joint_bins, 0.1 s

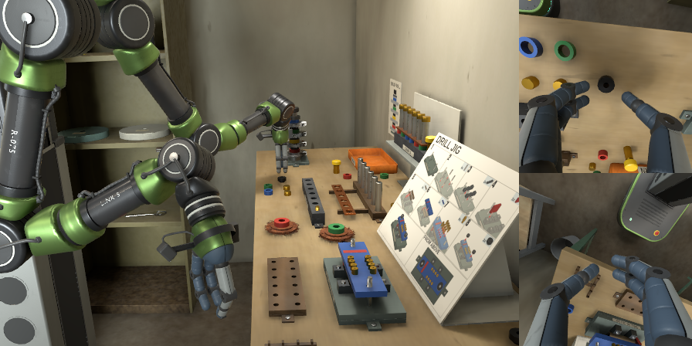R joints 5 -26 143 -32 -91 -133, 305 -297 104, 0 0 -100, -50 87 0, 18, tips 0 -18 145, 12 17 146, -12 17 147. L joints 42 26 78 -28 -75 -134, 483 655 60, 1 0 -100, 4 100 0, 45, tips 0 32 145, 12 -31 147, -12 -31 147. Torso joints 666. Base. Camera 372 -987 531, 2 96 -29, 100 -3 -4

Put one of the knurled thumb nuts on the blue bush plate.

128 128 128 128 128 128 36 128 128 128 128 128 128 128 128 128 128 128 128 128 128 128 93 128 128 128 128 128 128 128 128 128 128 128 128 128
